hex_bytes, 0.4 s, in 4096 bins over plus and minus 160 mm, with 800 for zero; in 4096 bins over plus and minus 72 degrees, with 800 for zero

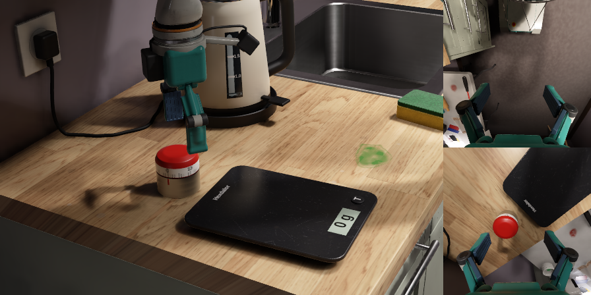R -64 446 894, 1 100 0, 33 -1 -94, 96. L 400 374 506, 0 100 0, 86 0 -51, 96. Camera 544, -2 46 89, 100 3 0

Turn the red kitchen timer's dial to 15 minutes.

7BE6D58737FE7FF87E000800800800800800800000
